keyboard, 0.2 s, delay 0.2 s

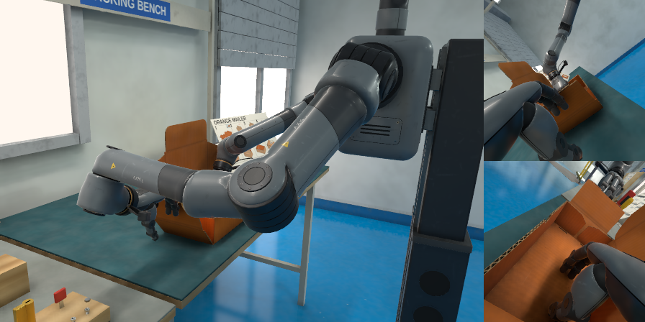R -67 460 1128, 0 100 0, -47 0 -88, 52, tips 17 12 124, 27 81 125, 6 81 124, -13 41 67. L -180 377 847, 18 89 42, -36 46 -81, 64, tips 17 -6 124, 27 -87 125, 6 -87 124, -13 -40 67. Base. Camera 1299, 1 24 97, 100 -4 0

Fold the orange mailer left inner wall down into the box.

R> x1 index 0 -1 1 L> d11 r6 w23 i3 l1
